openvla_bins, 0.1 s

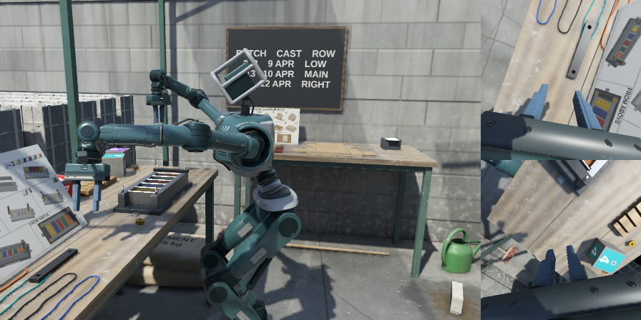R -393 -193 1790, -1 98 22, -68 15 -72, 20. L -430 131 1030, -1 99 -10, -100 -1 2, 44. Base. Camera 475, 2 -98 -21

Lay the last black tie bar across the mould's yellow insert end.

128 128 128 128 128 128 48 126 130 120 127 133 129 101 128 128 128
